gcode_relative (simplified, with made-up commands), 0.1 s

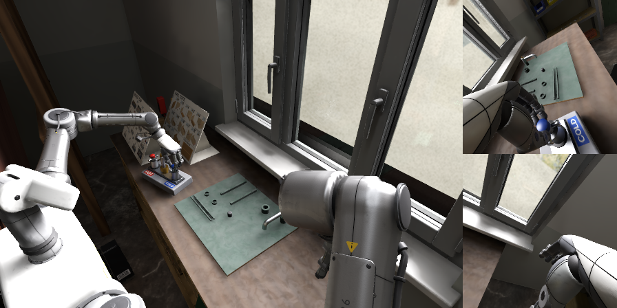R 455 -480 1224, 0 1 -100, 88 -48 0, 104, tips 9 -10 133, 25 112 135, 7 113 135, -11 113 131. L 603 406 911, 0 1 -100, -29 96 1, 18, tips 16 -33 134, 26 -68 135, 6 -67 135, -11 -45 62. Base. Camera 101 -566 1690, 55 61 -57, 71 -70 -5

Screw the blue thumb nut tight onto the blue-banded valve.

T2 G91 G1 X0.0 Y0.0 Z0.0 A0.0 B0.0 C-11.2 S3.3
